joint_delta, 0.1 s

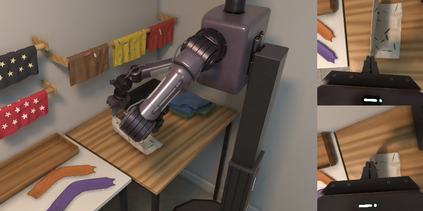R joints 41 -8 -52 45 -31 -59 96, 577 85 931, 31 5 -95, -26 -95 -14, 2. L joints 24 52 -77 117 -30 -64 91, 341 151 930, 37 3 -93, -27 -95 -14, 1. Torso joints 943. Base. Camera -287 1061 1822, 44 -72 -54, -84 -53 3

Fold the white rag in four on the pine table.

R494513512506487518491498 L475457538481442466530499 B500500500
